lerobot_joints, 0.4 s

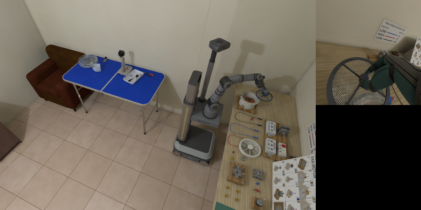R joints -27 4 10 94 -38 58 98, 487 211 177, 24 28 -93, 77 -64 0, 9, tips 13 25 105, 13 54 105, 6 38 52. Torso joints 397. Base. Camera -9 -1300 1421, -24 61 -75, 93 37 0
{"j1.pos": -27.2, "j2.pos": 4.1, "j3.pos": 9.7, "j4.pos": 94.0, "j5.pos": -38.3, "j6.pos": 58.5, "j7.pos": 97.7, "grip.pos": 11, "thumb_x.pos": 13.0, "thumb_y.pos": 24.6, "thumb_z.pos": 104.5, "index_x.pos": 13.1, "index_y.pos": 53.7, "index_z.pos": 105.2, "middle_x.pos": 5.6, "middle_y.pos": 37.8, "middle_z.pos": 52.4, "t1.pos": 397.2, "forward.pos": 0.0, "left.pos": 0.0, "turn_left.pos": 0.0}

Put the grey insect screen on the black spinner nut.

{"j1.pos": -34.4, "j2.pos": 2.6, "j3.pos": 14.3, "j4.pos": 97.0, "j5.pos": -43.1, "j6.pos": 83.6, "j7.pos": 129.7, "grip.pos": 0, "thumb_x.pos": 14.0, "thumb_y.pos": 36.3, "thumb_z.pos": 101.3, "index_x.pos": 14.8, "index_y.pos": 41.9, "index_z.pos": 101.5, "middle_x.pos": 5.6, "middle_y.pos": 37.8, "middle_z.pos": 52.3, "t1.pos": 397.2, "forward.pos": 0.0, "left.pos": 0.1, "turn_left.pos": 0.0}
